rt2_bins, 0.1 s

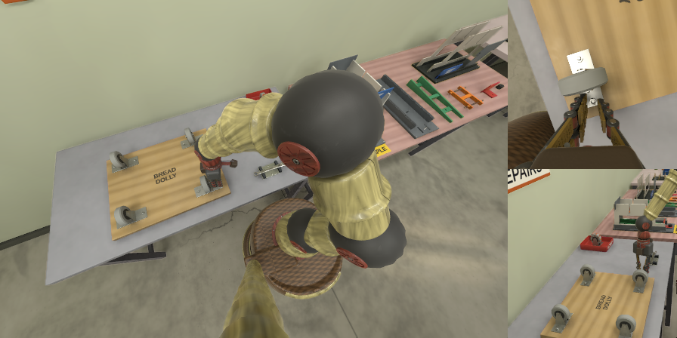R 351 254 65, 0 9 -100, 99 -15 -1, 21. Camera 33 176 800, 41 -13 -91, -29 -96 0

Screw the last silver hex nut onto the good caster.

0 128 129 128 128 124 173 214
